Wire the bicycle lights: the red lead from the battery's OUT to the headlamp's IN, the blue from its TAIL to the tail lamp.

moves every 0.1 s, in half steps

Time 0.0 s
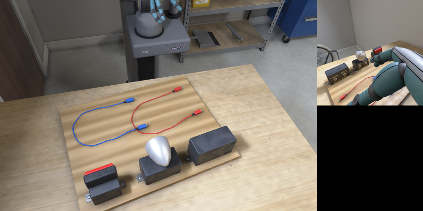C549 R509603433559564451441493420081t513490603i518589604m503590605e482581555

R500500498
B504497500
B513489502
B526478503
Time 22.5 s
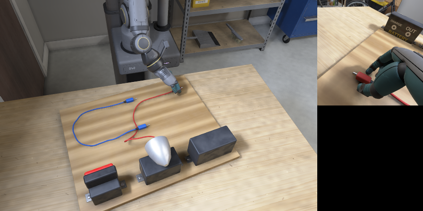C549 R518671417538590521547501412013t512522604i513557605m505537563e477575484

hold
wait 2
Rt500505500i499497500
hold
Rt500505500i500496500
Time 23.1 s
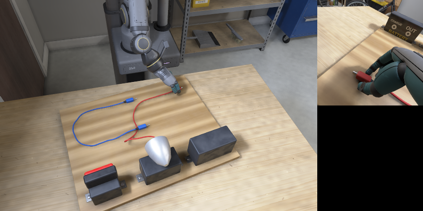C549 R518671417538590521547501412009t513525604i512555605m505537563e477575484

Rt500505500i501496500
Rt500504500i501496500
Rt500504500i500496500
Rt500505500i500496500
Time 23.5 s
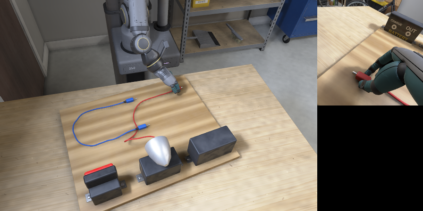C549 R518671417538590521547501412004t513528605i513552605m505537563e477575484

Rt500502499i500499499
Rt500506498i501495498m500500498
Rt500510496i501491497m500500497
Rt500507498i501494498
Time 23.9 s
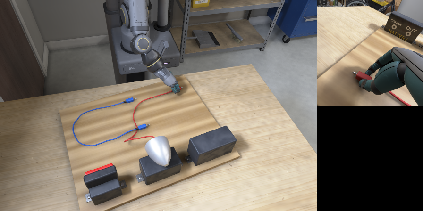C549 R518671417538590521547501412002t513530604i513551605m505537561e477575484

Rt500504499i500496499m500500497
Ri501495499m500500497
hold
Rm500500497
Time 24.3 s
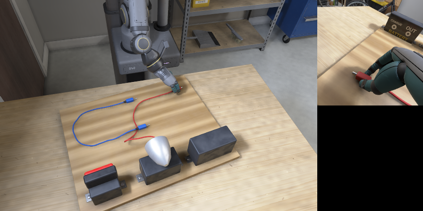C549 R518671417538590521547501412002t513529604i513551605m506537558e477575484

hold
hold
R500492498
R501482496
R506470487500504502500
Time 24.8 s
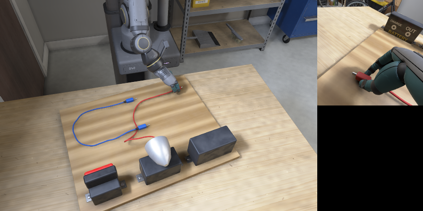C549 R518670416538590521547501412002t513529604i513551605m506537556e477575484

R510460478503510504500
R515454461503520504500
R518452442505530505500
R521452415507538505500
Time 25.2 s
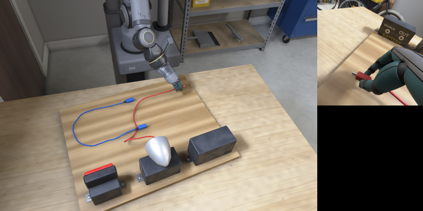C549 R520664412538590519540503408002t513529604i513551605m506537556e476575487

R522456393507544507500
R517462379507548505500
R511472380505550503500t501506498m500500499e547518447
R507484391502552502500t501507498i501494498
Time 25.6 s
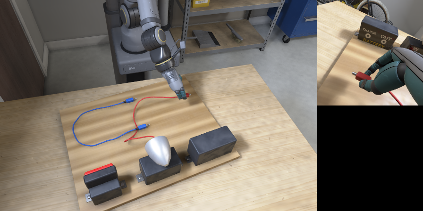C549 R523658395539591514517508402002t513529604i513551605m506537556e481577480

R504492408500552502500t501508497i501492497m500500498
R503498424498552502500t501509497i501491497
R501502437498552502500t501508497i501492497m500501498
R503504447496552501500t501506498i501494498
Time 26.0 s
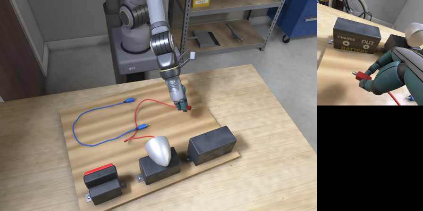C549 R523657381540591504490508401002t513530604i513550605m506537554e489580475

R502506453496552501500t501507498i501493498
R503508461496552501500t501504499i501496499
R502508465494552501500m500499501
R503508469494552501500t501505499i501495499
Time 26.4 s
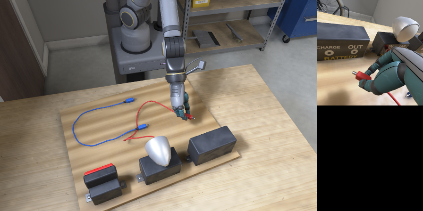C549 R524658374539592491463507407003t513529604i513551605m506538553e500584474

R503508473494552501500t500505499m500499502
R506506475494552501500
R506508479494552501500
R507508481494552501500
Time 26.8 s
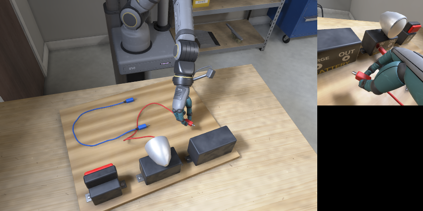C549 R524660370534591478439504421002t513529604i514551605m506537555e513591476

R507510483494550501500
R507512484494550501500
R507512484496550501500
R508512486496548501500
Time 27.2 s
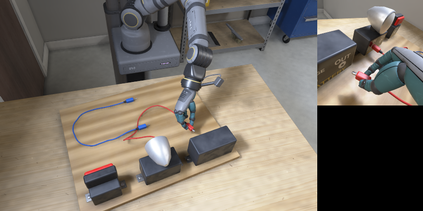C549 R526661367527591468420502440002t513529604i514551605m506537555e524602476

R506512487496542501500
R506514487496536501500
R506514487496528501500
R508514486496520501500
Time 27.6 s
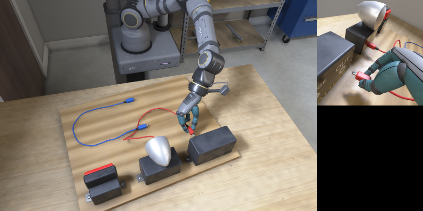C549 R527663365519590461409501458002t513529604i514551605m506537555e528611473

R506512487498514500500
hold
hold
hold
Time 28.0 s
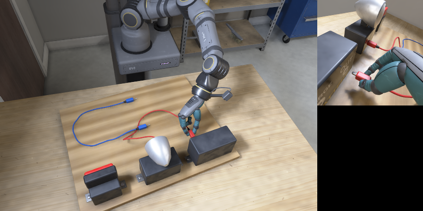C549 R528665363516590459407500464002t513529604i514551605m506537555e529615471

hold
R501498496
R507496495498502500500
R508496490
R508496488
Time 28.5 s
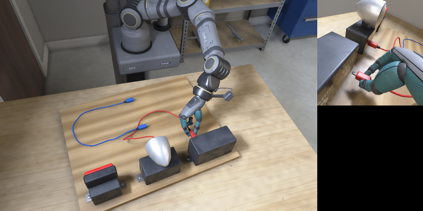C549 R528665362515590459407500464002t513529604i514551605m506537555e529615470

R506496487
R504498489
R504498489
R502500489
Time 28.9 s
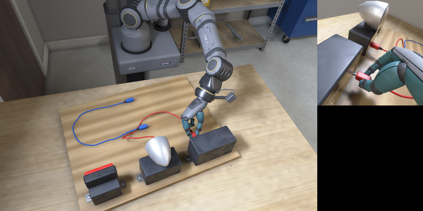C549 R529664361515590458406499465002t513529604i514551605m506537555e528617468

hold
hold
Rt502505498i500494497
Rt503507498i501492497m500500499
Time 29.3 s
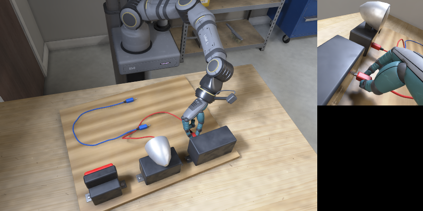C549 R530664360515590458406499465002t512529604i513551605m506537555e528617467

Rt503508498i501491497
Rt503510497i502491497m500501498
Rt503513495i502487495
R503500495t504521491i504480491
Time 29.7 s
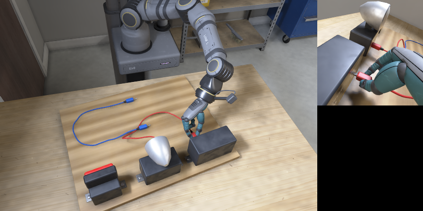C549 R530665360515590458407499465002t512530604i513550605m506538553e528617467

R507500493t504523490i504478489
R508500490
R508502490i504478489
R508502488
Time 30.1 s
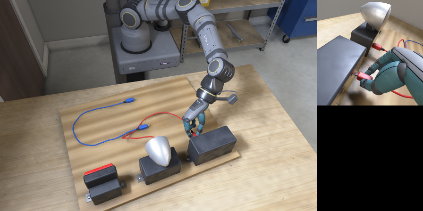C549 R530664359515590458406499465001t512531604i514550605m506538553e528618466

R510502486t505522490i504477489
R509502484
R509502484
hold
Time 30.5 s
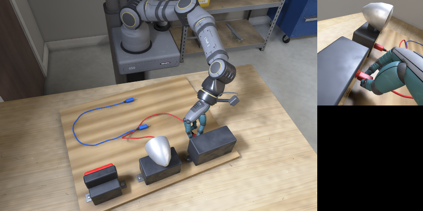C549 R531665358515590458406499465000t511531603i513551605m506538553e527619464

hold
R506502491500498498500
hold
Rt507521491
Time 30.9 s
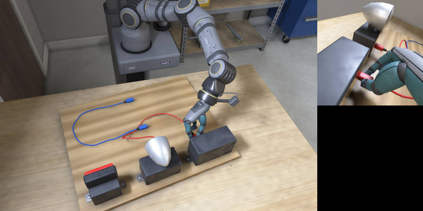C549 R531665358515590459406500465000t511531603i513551605m506538553e527619464

hold
R507500493
R504500497
R499500504
R497498507
R497498507t505516494i503482493
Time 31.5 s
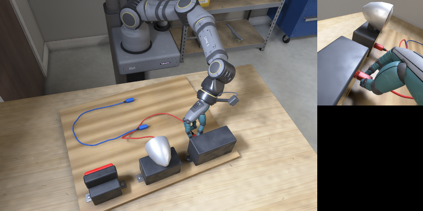C549 R531665359516590459406500465000t513531604i513551605m506538553e527618465

R497498505t501506498i501494498
Rt498500500i500501500
Rt498499500i500501500
Rt499499500i500502500
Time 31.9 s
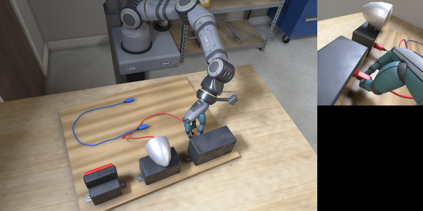C549 R531665359516590458407500464003t512529604i513553605m506538553e528617466

R498498502t499498500i500502500
Rt500493500i500505500m500500501
Rt500492500i500506500m500499505
Ri500504500m500498506
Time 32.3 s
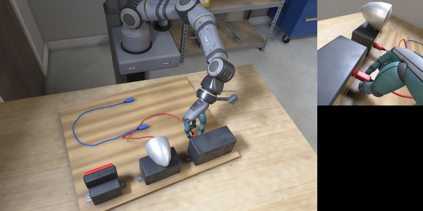C549 R531664359516590458407500464010t512524604i513557605m506538554e528617466

Rt501496500i500501500m500499506
Rm500500505
R494494499500498500500
R490488500500494500500
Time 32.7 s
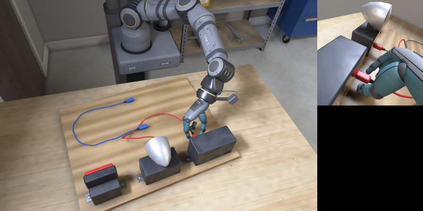C549 R531664359516590459407500464014t513521604i513558605m506537561e528617466

R484482499502488500500
R477478498502480498500
R469478495504470497500
R464478492504462497500m499500501
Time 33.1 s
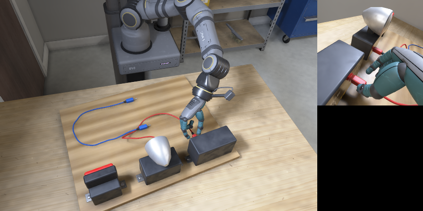C549 R528662359520590461410501456014t513521604i513558605m506537562e526612468

R462480492504456497500
R462484492503452495500
R464486494503452495500
R464488494503450495500
